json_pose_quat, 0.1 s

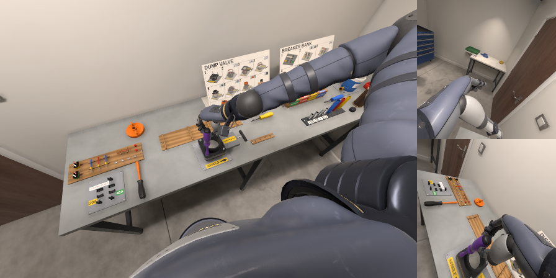R 433 -156 1129, 2 9 -100, 82 57 7, 20, tips 14 29 124, 23 65 125, 6 63 125, -11 43 56, -22 42 51. L 397 401 1465, 74 40 -54, 48 -88 0, 96, tips 15 12 123, 21 -106 124, 4 -106 125, -13 -107 122, -28 -104 102. Base. Head -22 57. Camera 113 -29 1615, 50 -20 -84, -38 -92 0
{"right": {"position": [0.433, -0.156, 1.129], "rotation": [0.009, -0.462, -0.886, -0.044], "gripper": 0.020, "thumb": [0.014, 0.029, 0.124], "index": [0.023, 0.065, 0.125], "middle": [0.006, 0.063, 0.125], "ring": [-0.011, 0.043, 0.056], "little": [-0.022, 0.042, 0.051]}, "left": {"position": [0.397, 0.401, 1.465], "rotation": [0.119, -0.850, -0.216, -0.465], "gripper": 0.096, "thumb": [0.015, 0.012, 0.123], "index": [0.021, -0.106, 0.124], "middle": [0.004, -0.106, 0.125], "ring": [-0.013, -0.107, 0.122], "little": [-0.028, -0.104, 0.102]}, "base": [0.000, 0.000, 0.000], "head": [-0.390, 1.000]}

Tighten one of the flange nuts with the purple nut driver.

{"right": {"position": [0.436, -0.154, 1.131], "rotation": [0.017, -0.367, -0.929, -0.049], "gripper": 0.006, "thumb": [0.017, 0.055, 0.114], "index": [0.020, 0.047, 0.118], "middle": [0.006, 0.055, 0.122], "ring": [-0.010, 0.043, 0.057]}, "left": {"position": [0.398, 0.404, 1.463], "rotation": [0.119, -0.850, -0.217, -0.465]}, "head": [-0.388, 0.998]}
